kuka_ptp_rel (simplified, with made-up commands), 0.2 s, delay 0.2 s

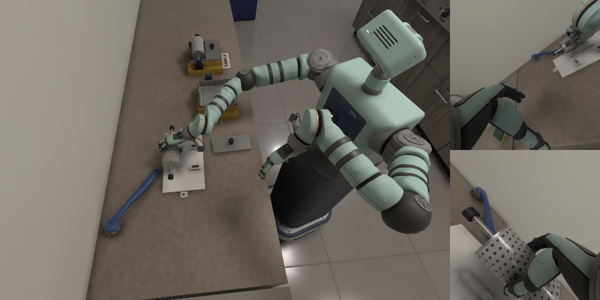R joints 74 36 -65 59 49 -70 88, 716 -213 88, 30 -10 -95, 91 -28 31, 63, tips 13 1 105, 18 76 105, 3 77 105. L joints 104 58 -71 120 116 -114 130, 427 101 258, 0 1 -100, -99 -14 0, 81, tips 13 10 103, 18 -89 104, 3 -89 105. Torso joints 376. Base. Camera 712 388 950, -20 -50 -84, -92 39 -1

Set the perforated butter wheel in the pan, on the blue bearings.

R: PTP_REL {A1 -1.89, A2 7.82, A3 2.52, A4 11.07, A5 3.61, A6 -5.15, A7 1.83}
R: GRIP(48.1)
